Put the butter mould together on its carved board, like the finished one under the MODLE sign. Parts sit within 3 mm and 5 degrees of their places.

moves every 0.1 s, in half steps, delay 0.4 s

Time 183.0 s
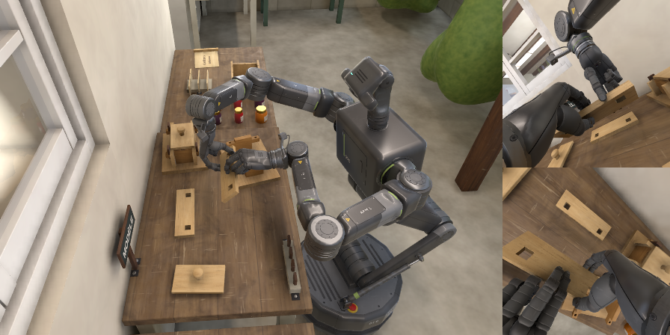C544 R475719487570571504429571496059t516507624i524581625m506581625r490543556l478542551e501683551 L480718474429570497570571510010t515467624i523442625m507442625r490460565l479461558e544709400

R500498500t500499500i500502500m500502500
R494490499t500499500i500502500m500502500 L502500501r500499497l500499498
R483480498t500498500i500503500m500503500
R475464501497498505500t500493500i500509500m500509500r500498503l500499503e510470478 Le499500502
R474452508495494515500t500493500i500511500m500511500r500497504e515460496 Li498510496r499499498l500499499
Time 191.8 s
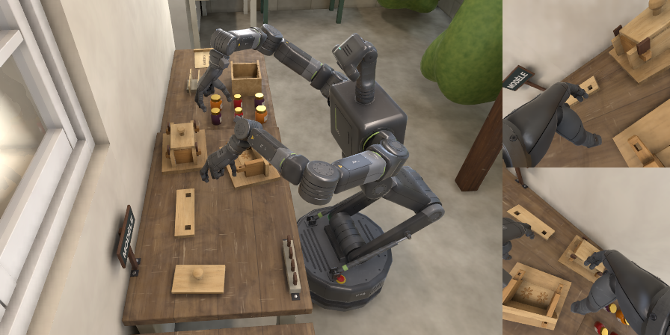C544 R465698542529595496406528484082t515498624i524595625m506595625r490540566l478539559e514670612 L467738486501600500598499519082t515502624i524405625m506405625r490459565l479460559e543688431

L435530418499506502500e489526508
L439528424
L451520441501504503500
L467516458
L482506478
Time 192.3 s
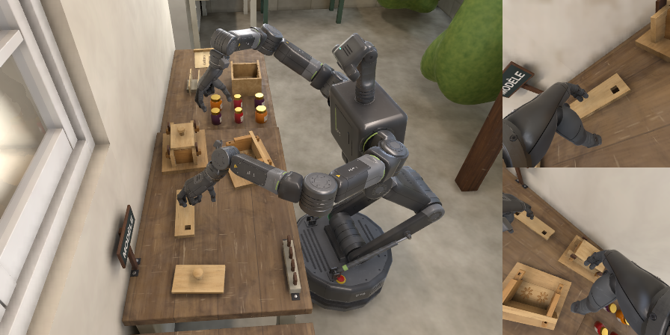C544 R465698542529596496406528484082t515498624i524595625m506595625r490540566l478539559e514670612 L451745467501600500599499514082t515502624i524405625m506405625r490460566l479461560e543697428

L494502490
hold
hold
R512502488498498508500t500502500i500498500m500497500 L501506503498500499500t500496500i500503500m500503500
R525504472497496516500t500508500i500492500m500491500 L498514504498502499500t500494500i500505500m500505500
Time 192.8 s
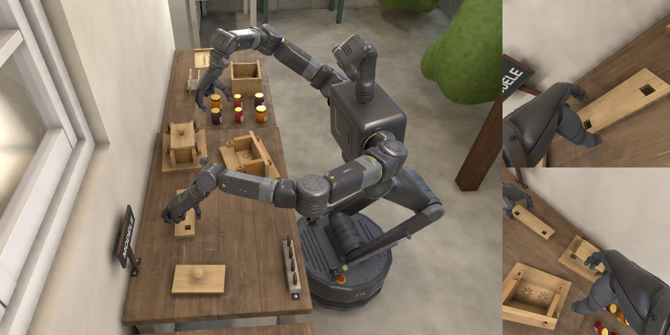C544 R465698542529595496406528484082t515498624i524595625m506595625r490540566l478539559e514670612 L439751452500600500599500511082t515502624i524405625m506405625r490460566l479461560e539702432

R540506455493492523500t500512500i500488500m500488500 L500524504t500494500m500505500
R549508444492490531500t500511500i500488500m500488500 L502526501t500494500i500505500m500505500
R556510438492490536500t500511500i500489500m500488500 L503524499t500494500i500505500m500505500
R558510435492490536500t500510500i500488500m500488500 L503518499t500494500i500505500m500505500
R556512434490488535500t500510500i500495500m500495500 Lt500495500i500505500m500505500
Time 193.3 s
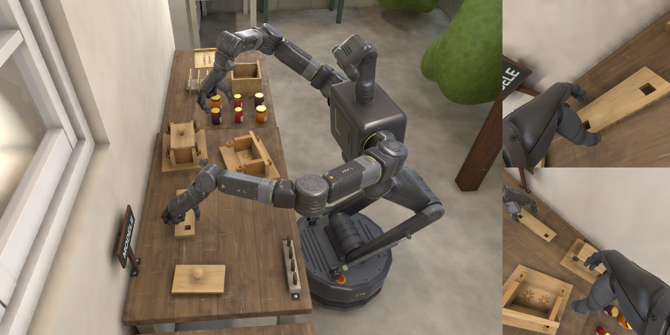C544 R467698540524597495404523482077t515501625i524593626m506592625r490540566l478539559e514670613 L439752453500600500599500510077t515499624i524408625m506407625r490460566l479461560e539703433

R556512434490488535500t500508500i500494500m500495500e503482479 Lt500501500i500505500m500505500
R555512436492490536500t500503500 Lt500499500i500501500m500500501
R555512436492490536500t500499500i500499500m500499500 L502502501t500487500i499505500m500505500r500500499l500500499
R556514434490488535500t500506499i499496499m500496499r500500499 Lt501474497i499509499m500509498r500500497l501500497
R554514437492488536500t500502500i500499500m500499500r500500501 Lt502467495i499515499m500514497
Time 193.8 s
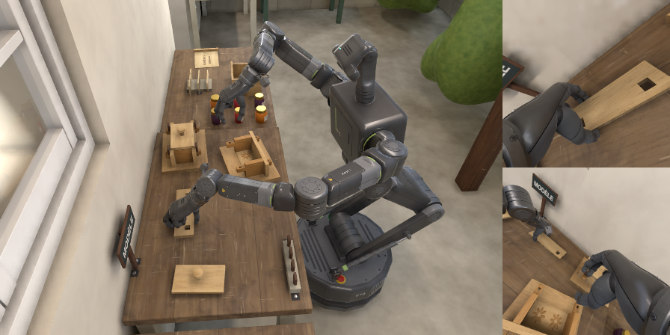C544 R479701523495599489404492472042t515517625i524574626m506574625r490540566l478539559e515668614 L439757453500600500599500510063t515492624i524414625m506414625r490460566l479461560e539705432

R554514437492490536500t500505499i500497499m500498499r501500500l501500500 Lm500515497r500500497
R551514440491490533500t500499500i500501500m500501500r500500501 Lt503468494i499517498m499516497r500500497l501499497
R541510451491492527500
R529508467495494520500 L502498501r500500497
R517504484497496512500 L502482501r500500497l500500498
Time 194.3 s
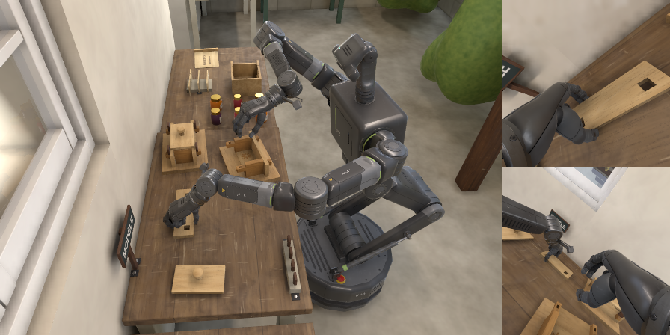C544 R493705504462590479418456464032t515524624i524571625m506570625r490540566l478539559e515664602 L439757453500600500599500510060t515490624i524415625m506415625r490460563l479461557e538705433

R510502494 L505460503501498498500
L525440512503494488500e504458502
L549434523508492479500r500499498l500499498
L563442530509490471500
L569456531511486468500
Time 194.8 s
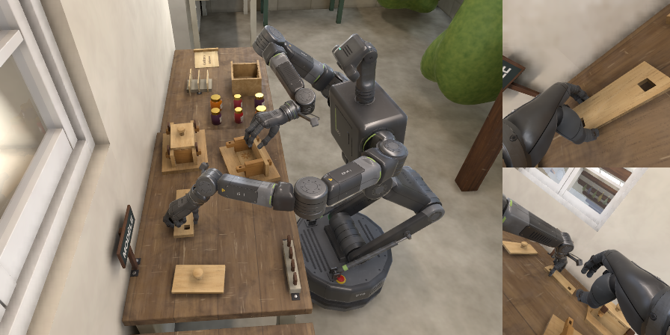C544 R500706494447580472429440463033t515523624i523571625m506571625r490540566l479540559e514662588 L439755452501600500599500510059t515490624i524416625m506415625r490460559l479460554e538705433

L572460535510486465500r499499499l500499499
L573460533510486465500
L572460535512488466500
L575462534512486466500r500498499e503472504
L575462534512486466500
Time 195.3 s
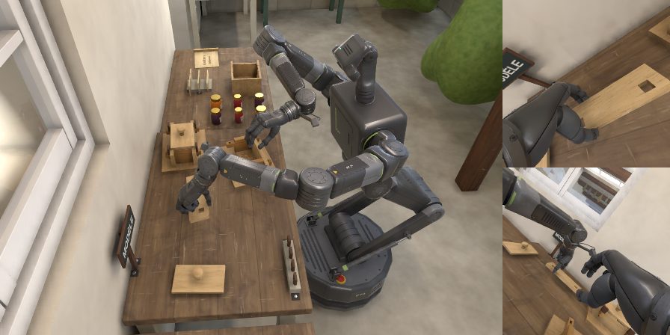C544 R500706494447580471429440462033t515523624i523571625m506571625r490540566l479540559e514662588 L451742458519598506596480518059t515490625i524416625m506416625r491459557l479459551e540695432

L575462534510486465500
L573464533511488463500
L573462533512488466500
L571464532512486466500
R502500501 L568466528511486468500e509482495
